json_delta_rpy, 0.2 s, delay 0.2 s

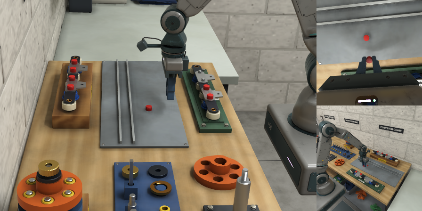R 466 -115 51, 0 0 -100, 0 -100 0, 18. Base. Camera 643 1259 698, -9 -89 -44, -100 8 5

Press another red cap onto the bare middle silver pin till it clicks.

{"arm": {"position": {"x": -34.0, "y": -39.2, "z": 6.7}, "grip": 0.00}}
